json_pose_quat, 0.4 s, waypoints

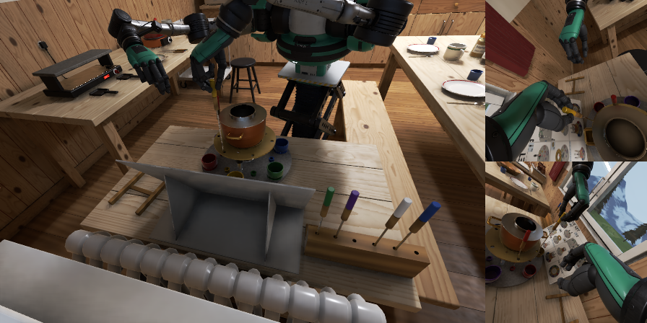R 657 -228 994, 6 24 -97, 26 93 25, 22, tips 15 28 124, 23 65 126, 6 65 125, -10 41 66, -22 39 59. L 633 -32 1032, -2 -1 -100, -64 77 1, 6, tips 15 -35 124, 24 -56 126, 6 -56 125, -10 -41 63, -21 -39 57. Base. Camera 1034 368 1261, -58 -47 -67, -58 81 -7
{"right": {"position": [0.657, -0.228, 0.994], "rotation": [0.013, 0.132, 0.983, 0.126], "gripper": 0.022, "thumb": [0.015, 0.028, 0.124], "index": [0.023, 0.065, 0.126], "middle": [0.006, 0.065, 0.125], "ring": [-0.010, 0.041, 0.066], "little": [-0.022, 0.039, 0.059]}, "left": {"position": [0.633, -0.032, 1.032], "rotation": [0.011, 0.341, -0.940, 0.001], "gripper": 0.006, "thumb": [0.015, -0.035, 0.124], "index": [0.024, -0.056, 0.126], "middle": [0.006, -0.056, 0.125], "ring": [-0.010, -0.041, 0.063], "little": [-0.021, -0.039, 0.057]}, "base": [0.000, 0.000, 0.000]}

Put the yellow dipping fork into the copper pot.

{"right": {"position": [0.657, -0.229, 0.994], "thumb": [0.015, 0.029, 0.125], "little": [-0.021, 0.039, 0.060]}, "left": {"position": [0.632, -0.032, 1.022], "rotation": [0.013, 0.341, -0.940, 0.001], "gripper": 0.000, "thumb": [0.015, -0.038, 0.124], "index": [0.024, -0.055, 0.125], "middle": [0.006, -0.054, 0.125]}}
